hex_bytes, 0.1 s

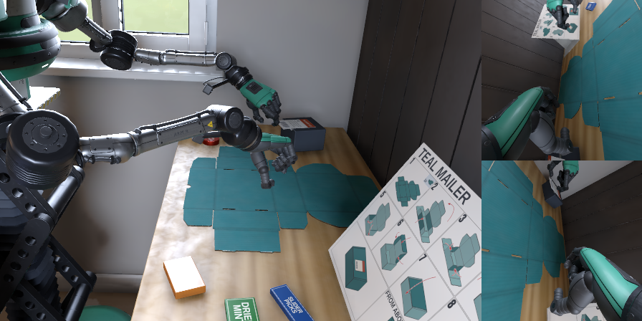R 111 456 864, 44 89 -13, 52 -13 84, 27, tips 16 18 107, 16 76 108, 6 44 74, -10 40 66, -22 39 60. L 107 457 1214, 44 89 14, -56 15 81, 27, tips 16 -18 107, 16 -77 108, 6 -44 74, -10 -40 66, -22 -39 60. Base. Camera 1419, 2 43 90, 100 -5 0

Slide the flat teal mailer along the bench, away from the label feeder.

83182591B7DF7D9789B5580080080080080080080080080080080080080080080081D7EF91B8357CF879B55800800800800800800800800800800800800800800800800800800
